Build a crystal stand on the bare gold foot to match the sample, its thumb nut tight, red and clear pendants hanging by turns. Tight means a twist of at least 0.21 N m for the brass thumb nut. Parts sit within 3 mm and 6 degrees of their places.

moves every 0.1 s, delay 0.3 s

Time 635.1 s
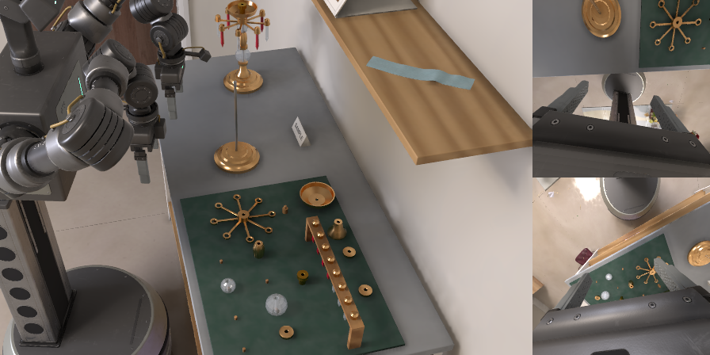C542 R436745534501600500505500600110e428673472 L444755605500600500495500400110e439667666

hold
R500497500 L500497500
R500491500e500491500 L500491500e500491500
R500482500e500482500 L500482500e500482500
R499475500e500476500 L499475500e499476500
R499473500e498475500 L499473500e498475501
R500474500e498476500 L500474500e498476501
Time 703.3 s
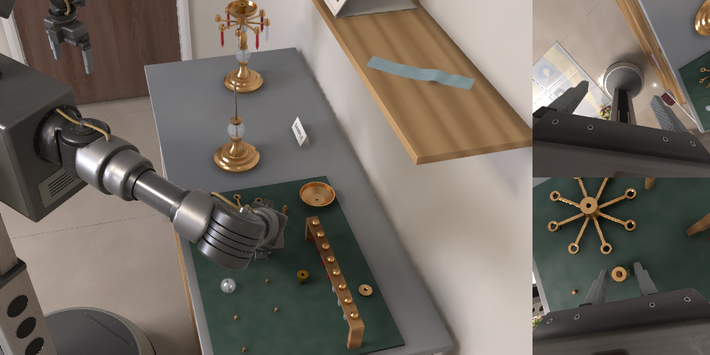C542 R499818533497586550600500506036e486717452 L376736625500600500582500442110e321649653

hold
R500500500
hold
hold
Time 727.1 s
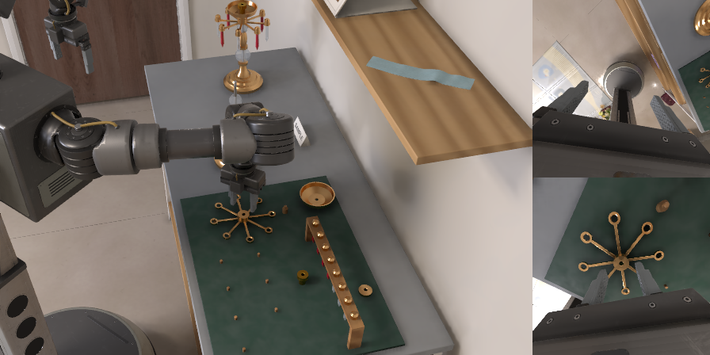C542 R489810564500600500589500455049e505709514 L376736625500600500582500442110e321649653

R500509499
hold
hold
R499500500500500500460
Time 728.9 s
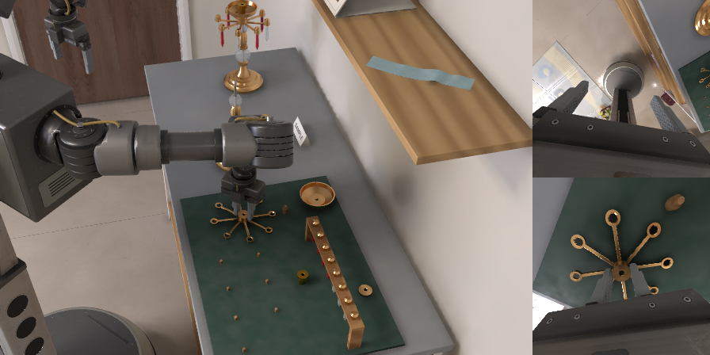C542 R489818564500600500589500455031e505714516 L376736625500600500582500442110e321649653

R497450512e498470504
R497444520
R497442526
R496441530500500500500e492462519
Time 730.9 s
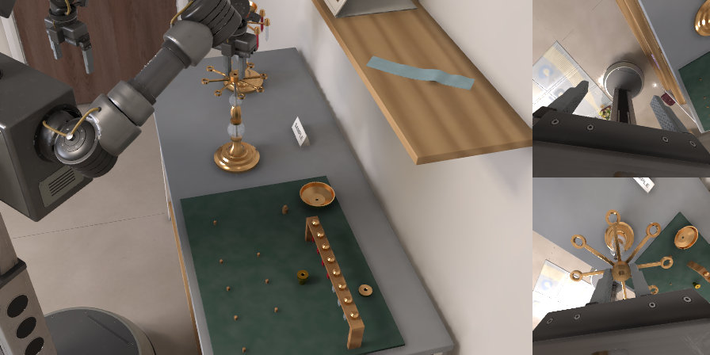C542 R483746630501600502589500455031e471668567 L376736625500600500582500442110e321649653

hold
hold
hold
hold
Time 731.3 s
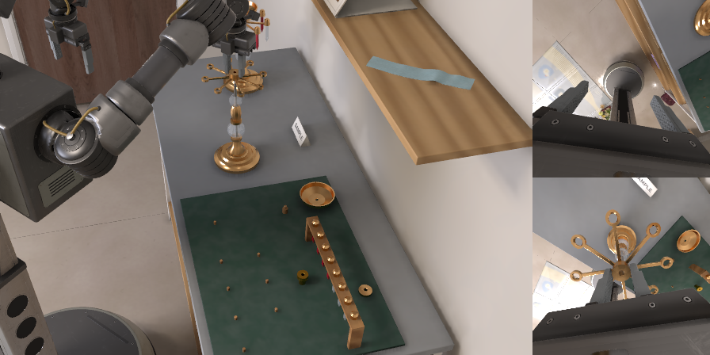C542 R483746631501600502589500455031e470669568 L376736625500600500582500442110e321649653

hold
hold
hold
R500504500
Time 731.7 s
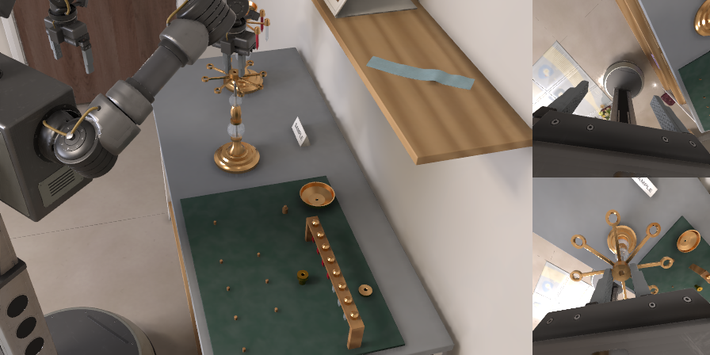C542 R483746631501600502589500455031e470669568 L376736625500600500582500442110e321649653

R499509500
R499511499
R500509499
R501506499
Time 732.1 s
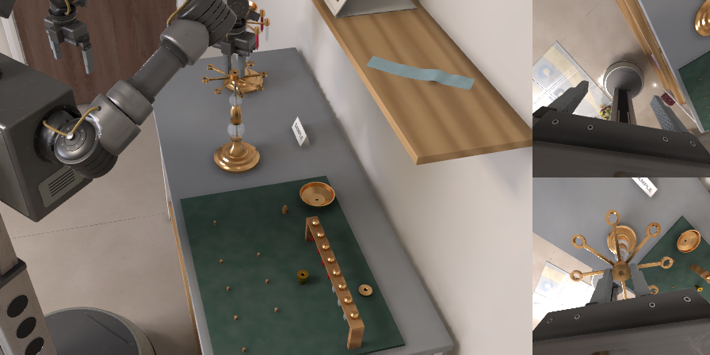C542 R483747631501600502589500455031e470669568 L376736625500600500582500442110e321649653

hold
hold
hold
R500498499
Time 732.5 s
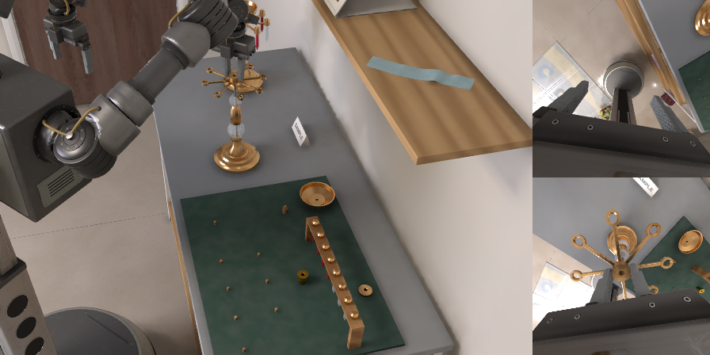C542 R482749631501600503589500455031e472670568 L375736625500600500582500442110e321649653

R499491496
R494489486
R488492474
R485497468
R487498471
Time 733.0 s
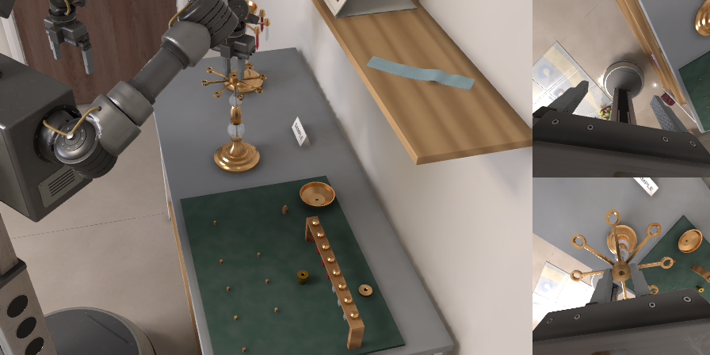C542 R482748630501600502589500455031e472670567 L376736625500600500582500442110e321649653

R492499483
R497500494
hold
hold
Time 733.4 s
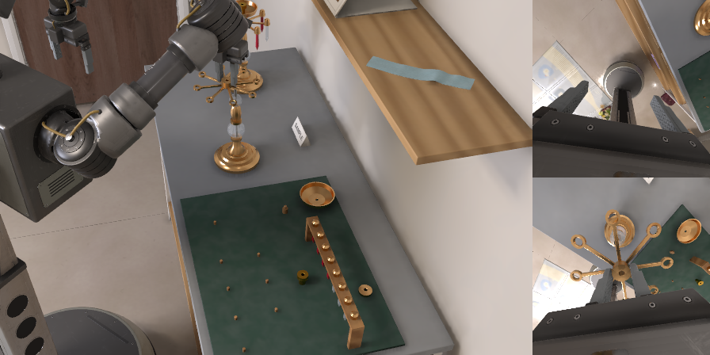C542 R477746620501600503589500455031e478666557 L376736625500600500582500442110e321649653

R499499500
hold
hold
hold
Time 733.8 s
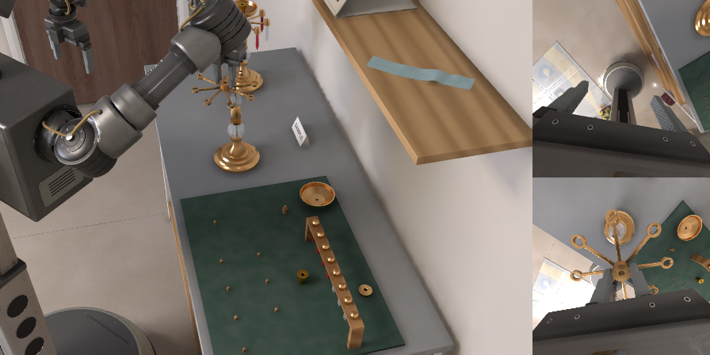C542 R476747618501600502589500455031e479666556 L376736625500600500582500442110e321649653

hold
R504500509
R509500519
R513500527
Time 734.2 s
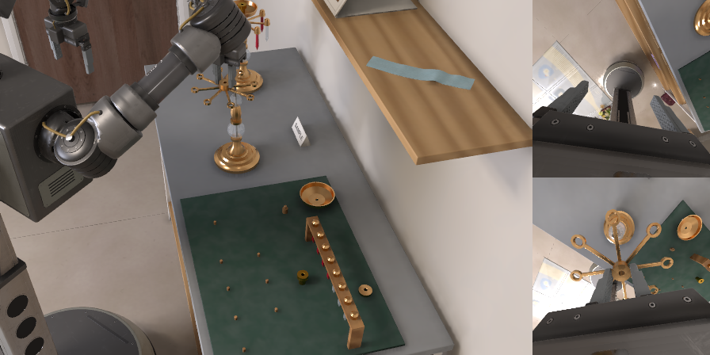C542 R476746618501600502589500455031e479666556 L376736625500600500582500442110e321649653

R513501528
R510501522
R506502513
R503502505
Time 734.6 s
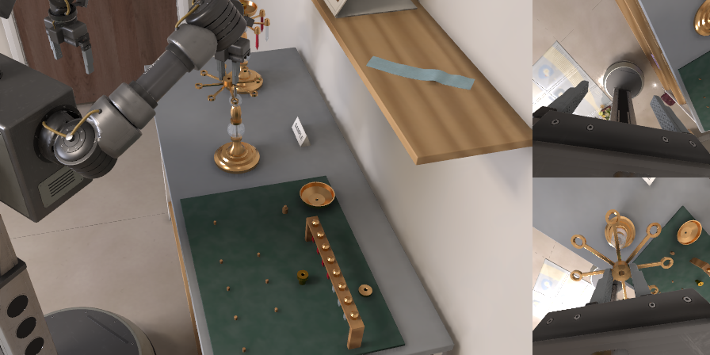C542 R479746624500600502589501455031e475668562 L376736625500600500582500442110e321649653

R502503501
R501504500
R500505500
R499506500
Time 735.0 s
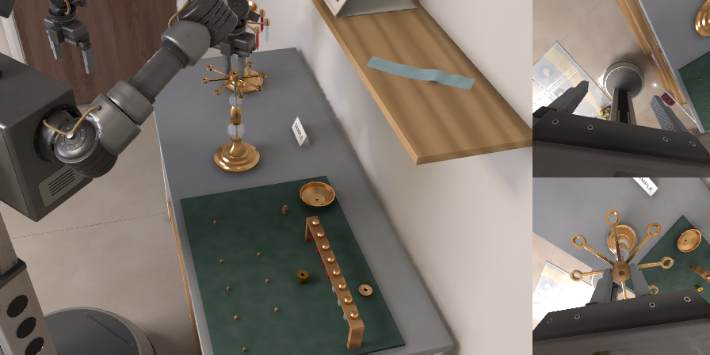C542 R483748631501600502589500455031e471670568 L376736625500600500582500442110e321649653

R499507500
hold
R499502500
hold
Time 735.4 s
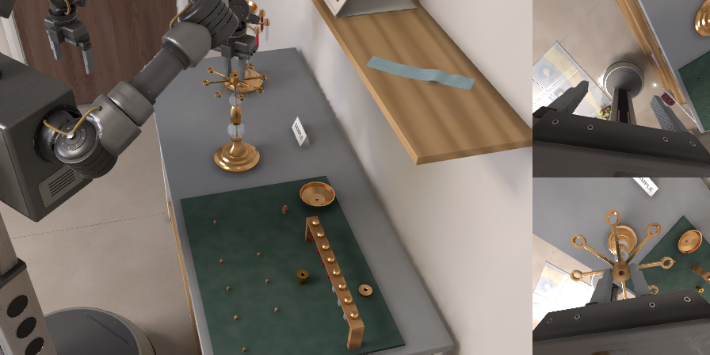C542 R483750631501600502589500455031e472671568 L376736625500600500582500442110e321649653

hold
hold
R499509500
R499518499
R499523500
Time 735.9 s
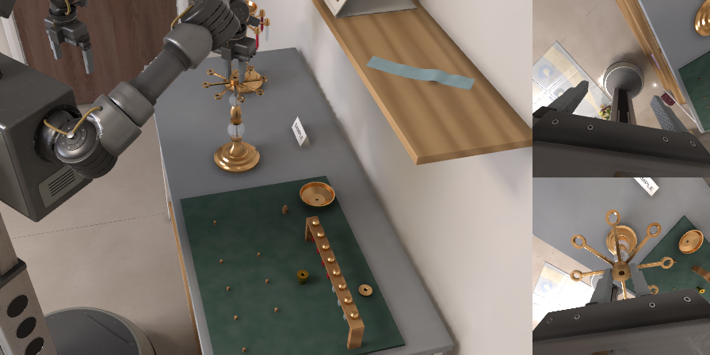C542 R483751631501600502589500455031e472672568 L376736625500600500582500442110e321649653

R499521500
R499516500
R499511499
R499505500
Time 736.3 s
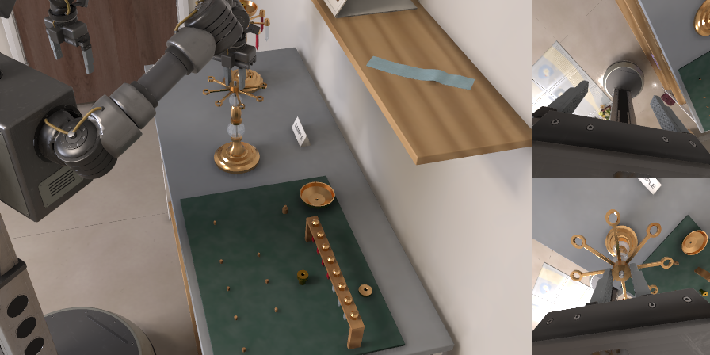C542 R483758631501600502589500455031e474675568 L376736625500600500582500442110e321649653

R499502500
hold
hold
R499501500500500500516
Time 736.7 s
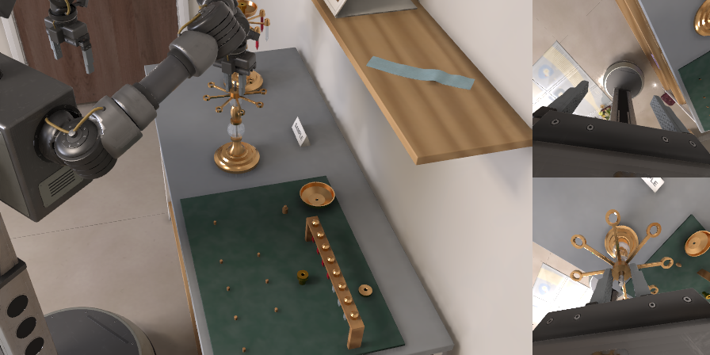C542 R483762631501600502589500455031e475678569 L376736625500600500582500442110e321649653

hold
hold
hold
hold
hold
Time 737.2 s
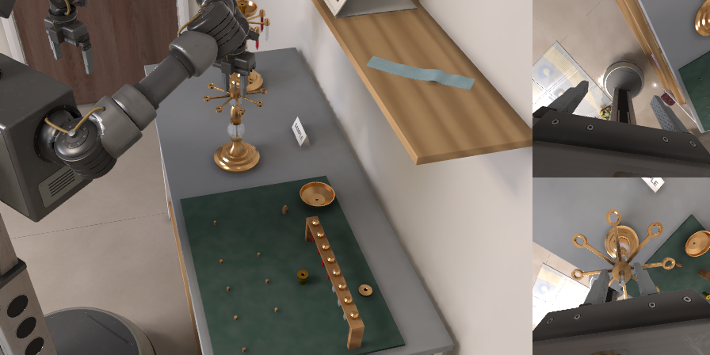C542 R483762631502600502589500455047e475678569 L376736625500600500582500442110e321649653

R501488499e496490498
R501476498
R503467495500501500500
R507468490500502500500
R515475483500503500500
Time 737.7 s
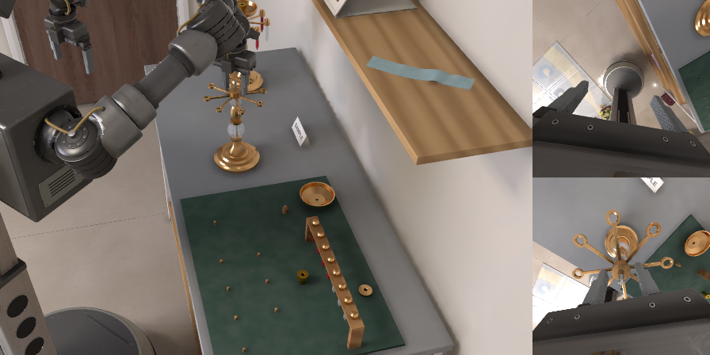C542 R483759631501600502589500455047e475677569 L376736625500600500582500442110e321649653

R523485475500504500500
R532499466500505500500
R538511460500506500500
R540521457501507500500
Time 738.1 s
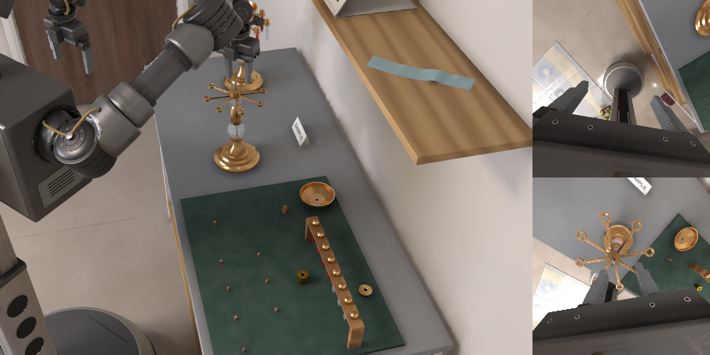C542 R488747624502600503588500452047e476669561 L376736625500600500582500442110e321649653

R540527457501507500500
R539531458500507500500e526517464
R538533459500507499500e522517467
R538534460500508499500
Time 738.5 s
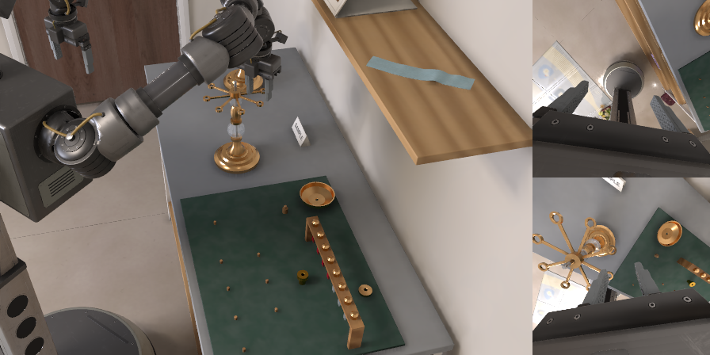C542 R501753610502600503584500445047e485671550 L376736625500600500582500442110e321649653

R538534460501509499503e522528466
R539535459501509499500e520530468
R539536459501509499500e517530471
R538537461500510499500e514533475
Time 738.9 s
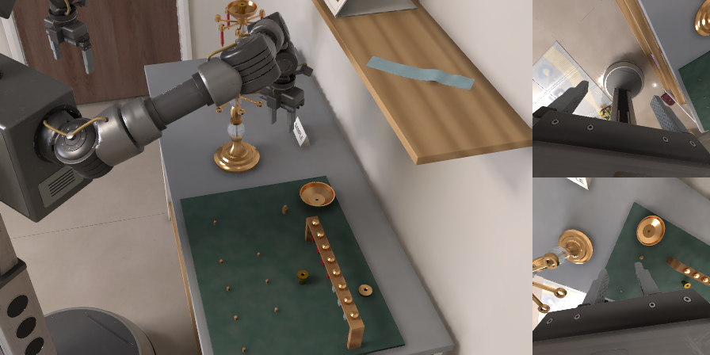C542 R516766593503600503577500437047e494678536 L376736625500600500582500442110e321649653

R537537463500512500500e511532478
R537538463500513500500e509533481
R536538462500514499500e507531482
R534536458500514499500
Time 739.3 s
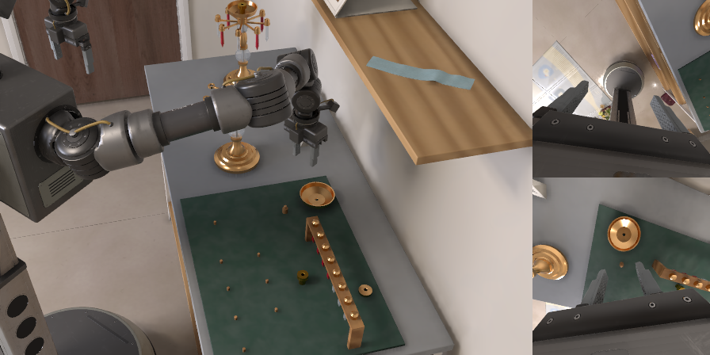C542 R532781577504600504568500427050e501691524 L376736625500600500582500442110e321649653

R533532453500513499500e505527477
R530526448501510499500
R526521444500508499500
R523515441500506499500
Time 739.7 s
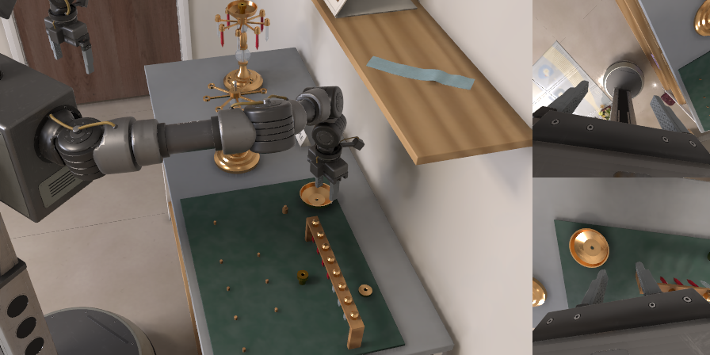C542 R546796561504600503553500415050e504703517 L376736625500600500582500442110e321649653

R521511440500505499500
R519509439501504499500
R517508439500503499500
R516507439
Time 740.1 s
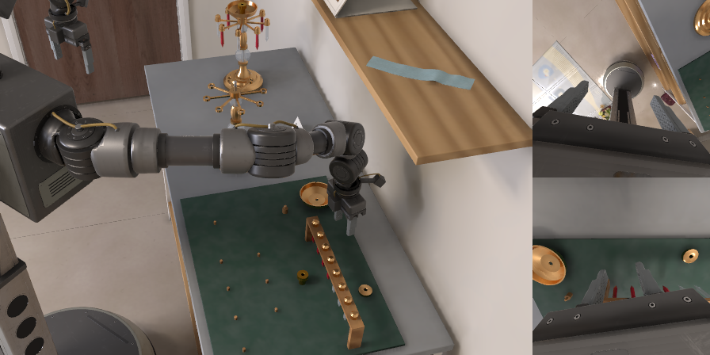C542 R556804537506600503543500410050e505711505 L376736625500600500582500442110e321649653

R515506443500501500500e497512482
R513505453
R509504466
R505501483
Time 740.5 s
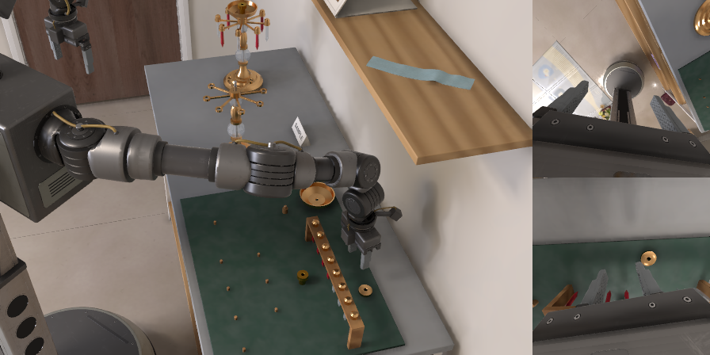C542 R562807513506600503540500408050e504714494 L376736625500600500582500442110e321649653

R501500494
hold
hold
hold
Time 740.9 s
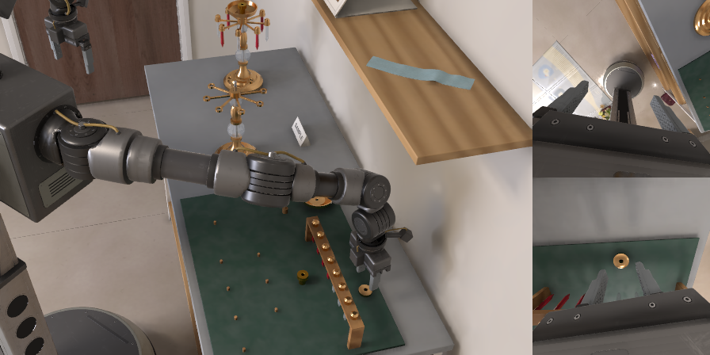C542 R565809501506600503540500408050e503717491 L376736625500600500582500442110e321649653

hold
R501509501
R501519501
R501524501
R501523501
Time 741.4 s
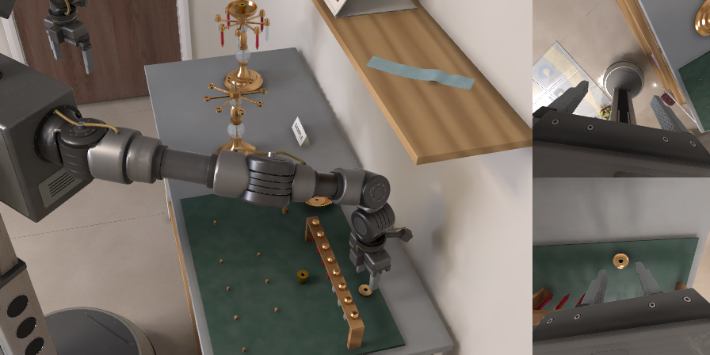C542 R565809501506600503540500408050e503717491 L376736625500600500582500442110e321649653

R501519501
R501515500
R500508500
R500503500
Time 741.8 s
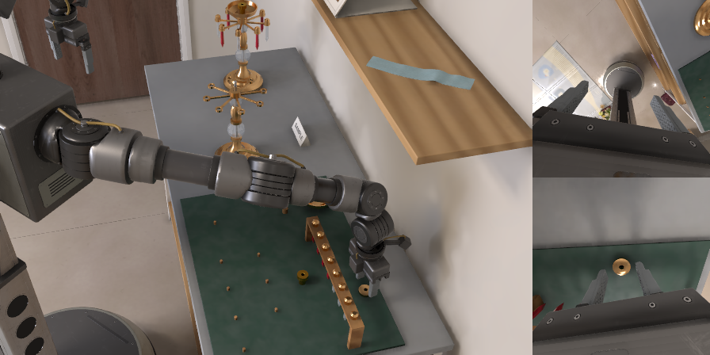C542 R566817502506600503540500408050e503723495 L376736625500600500582500442110e321649653

hold
R500500500
hold
R500500500500500500460
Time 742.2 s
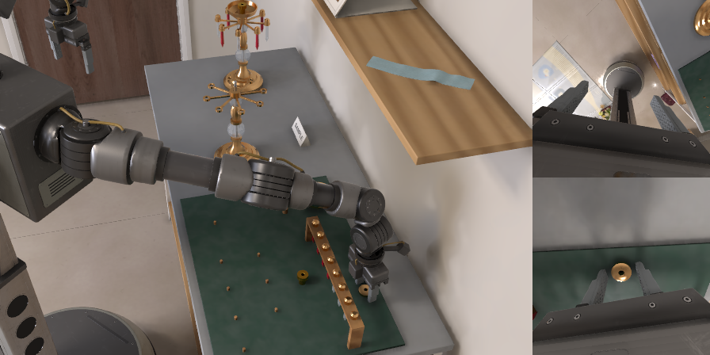C542 R566821502506600503540500408050e503726497 L376736625500600500582500442110e321649653

R500500500500500500460
R500500500500500500460
R499499500500500500464
hold
hold
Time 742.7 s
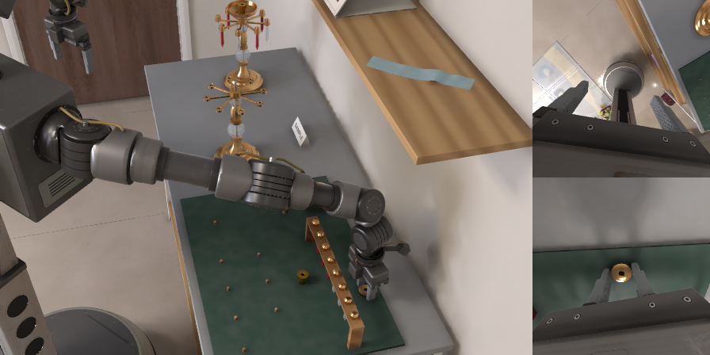C542 R566821502506600503540500408033e503726497 L376736625500600500582500442110e321649653

R500500500
hold
hold
hold
hold
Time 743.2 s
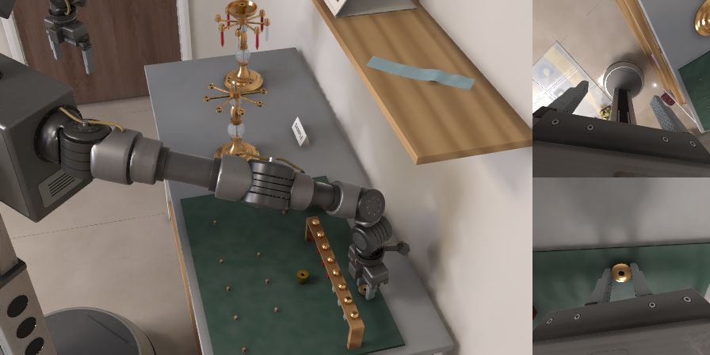C542 R566821502506600503540500408032e503726497 L376736625500600500582500442110e321649653

hold
R500488501
R499477503
R496470511
R493470522
R489473539
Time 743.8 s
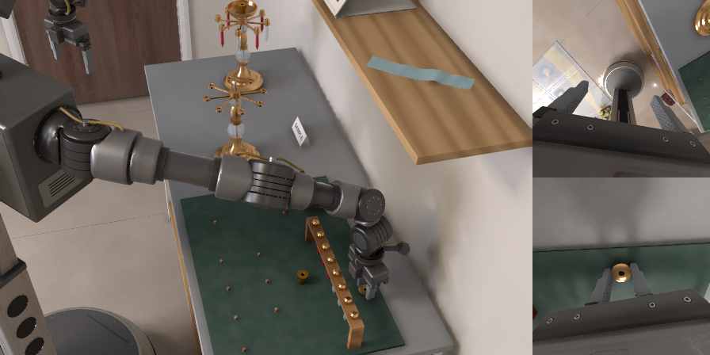C542 R566820502506600503540500408032e503725496 L376736625500600500582500442110e321649653

R485478552
R483484561
R482488563
R480490564
